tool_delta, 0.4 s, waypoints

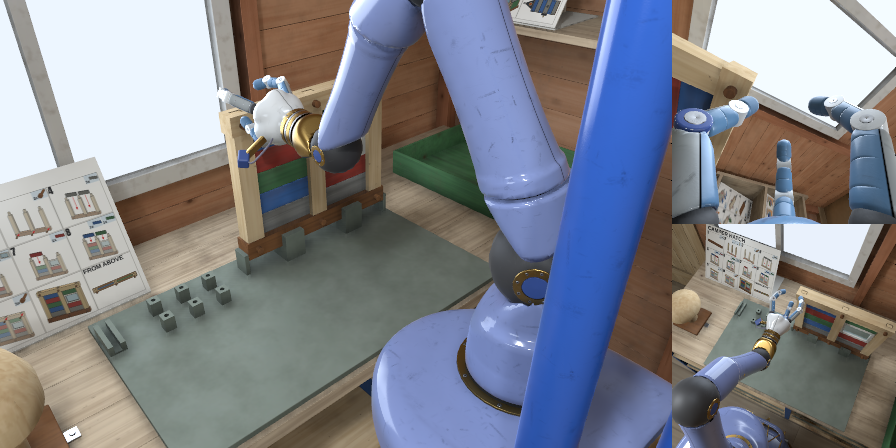R -169 325 939, -63 -2 77, 2 -100 -2, 59, tips 0 -38 146, 32 19 146, -33 19 147. Base. Camera 1519, -2 53 85, 100 3 0

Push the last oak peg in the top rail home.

R532564478500500500501t500500500i501500500m499500500
